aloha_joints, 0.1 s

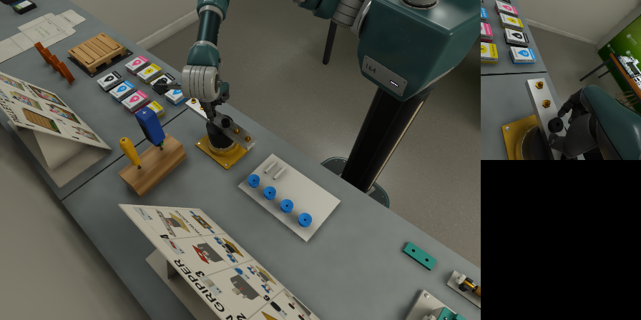R joints 112 37 -122 94 -75 109 -4, 491 -234 147, 0 1 -100, -61 -79 0, 18, tips 15 24 124, 15 70 126, 7 43 74, -10 40 65, -21 39 59. Torso joints 641. Base. Camera 731 334 765, -28 -50 -82, -83 56 -6
[1.962, 0.651, -2.129, 1.634, -1.305, 1.894, -0.069, 0.19, 0.015, 0.024, 0.124, 0.015, 0.070, 0.126, 0.007, 0.043, 0.074, -0.010, 0.040, 0.065, -0.021, 0.039, 0.059, 0.641, 0.000, 0.000, 0.000]

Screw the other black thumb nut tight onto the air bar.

[2.018, 0.699, -2.147, 1.842, -1.556, 1.819, -0.402, 0.18, 0.015, 0.024, 0.124, 0.015, 0.070, 0.126, 0.006, 0.043, 0.073, -0.010, 0.041, 0.066, -0.021, 0.039, 0.059, 0.640, 0.000, 0.000, 0.000]
